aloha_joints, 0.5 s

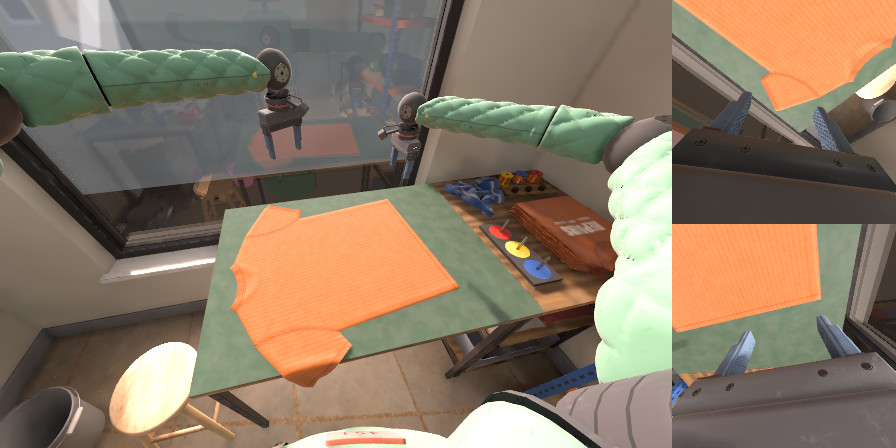R joints 94 55 -98 90 -88 85 -62, 853 -406 227, 0 0 -100, 99 13 0, 85. L joints 104 23 -100 87 -77 86 -86, 847 -7 343, 0 0 -100, -52 85 1, 84. Torso joints 715. Base. Head -12 43. Camera 148 -21 679, 71 -15 -69, -20 -98 0
[1.817, 0.402, -1.745, 1.515, -1.347, 1.507, -1.506, 0.76, 1.643, 0.954, -1.711, 1.578, -1.535, 1.482, -1.078, 0.77, 0.715, 0.000, 0.000, 0.000, -0.203, 0.751]

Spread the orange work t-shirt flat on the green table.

[1.732, 0.409, -1.812, 1.406, -1.401, 1.418, -1.321, 0.68, 1.594, 0.896, -1.737, 1.487, -1.548, 1.415, -1.109, 0.68, 0.715, 0.000, 0.000, 0.000, -0.205, 0.751]
